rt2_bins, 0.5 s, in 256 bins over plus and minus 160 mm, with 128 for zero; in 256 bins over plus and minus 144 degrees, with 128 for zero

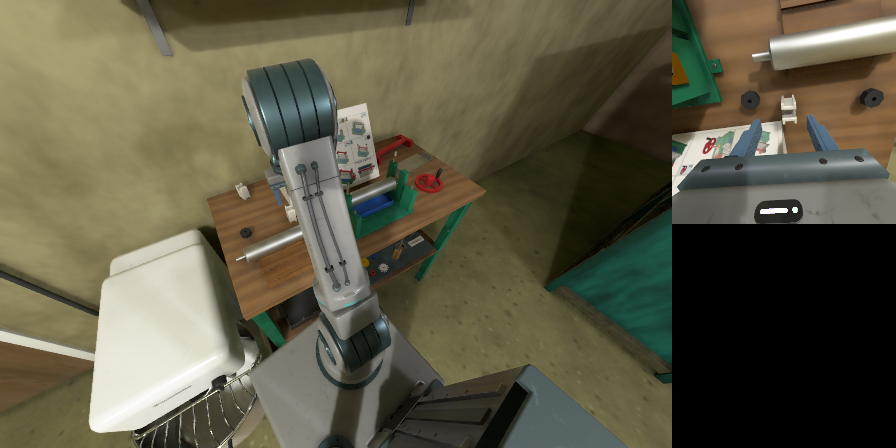R 525 -124 106, 0 -1 -100, 20 98 0, 64. Base. Head -38 50. Camera -16 102 635, 51 -40 -76, -62 -78 0

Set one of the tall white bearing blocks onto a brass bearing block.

0 131 133 111 128 128 128 106 128 128 128 128 128
